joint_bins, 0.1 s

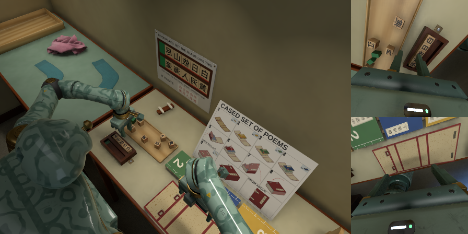R joints 115 59 -87 131 -115 119 -147, 383 -230 215, -1 0 -100, -1 -100 0, 110. L joints 84 57 -77 121 119 -114 26, 437 245 90, -1 0 -100, -96 -27 1, 35. Torso joints 244. Base. Camera 133 -392 994, 45 46 -77, 72 -69 1

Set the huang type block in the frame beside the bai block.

128 128 128 128 128 128 128 255 134 111 123 111 128 129 152 81 128 128 128 128
